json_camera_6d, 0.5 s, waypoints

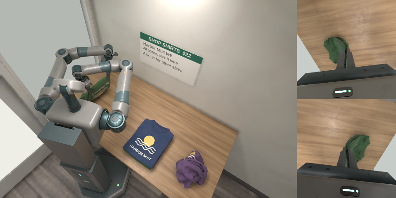R -489 -66 1441, 3 49 87, -82 -49 30, 8. L -362 -208 1560, -17 71 69, 81 49 -31, 5. Base. Camera 1319, 4 -63 -78
{"right": {"position": [-0.489, -0.066, 1.441], "rotation": [-0.574, 0.721, -0.388, -0.818, -0.488, 0.304], "gripper": 0.008}, "left": {"position": [-0.362, -0.208, 1.560], "rotation": [0.555, -0.510, 0.657, 0.815, 0.492, -0.306], "gripper": 0.005}, "base": [0.000, 0.000, 0.000]}

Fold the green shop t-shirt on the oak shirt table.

{"right": {"position": [-0.491, -0.103, 1.398], "rotation": [-0.570, 0.722, -0.393, -0.820, -0.469, 0.329], "gripper": 0.005}, "left": {"position": [-0.363, -0.245, 1.517], "rotation": [0.559, -0.509, 0.655, 0.818, 0.469, -0.334], "gripper": 0.005}, "base": [0.000, 0.000, 0.000]}
